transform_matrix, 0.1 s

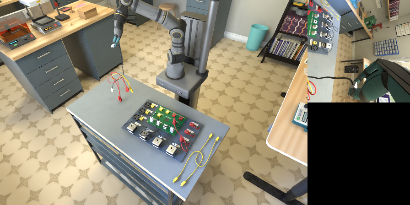R 448 -137 1258, 29 -37 -88, 77 63 -1, 6, tips 13 26 105, 13 50 105, 5 38 53. Base. Camera 1007 602 1758, -51 -45 -73, -62 78 -5
matrix: -0.562 0.775 0.289 0.448 0.682 0.632 -0.368 -0.137 -0.468 -0.010 -0.884 1.258; gripper: 0.006; thumb: 0.013 0.026 0.105; index: 0.013 0.050 0.105; middle: 0.005 0.038 0.053
base: 0.000 0.000 0.000

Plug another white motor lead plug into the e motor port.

gripper: 0.000; thumb: 0.015 0.047 0.097; index: 0.017 0.030 0.097; middle: 0.005 0.038 0.052
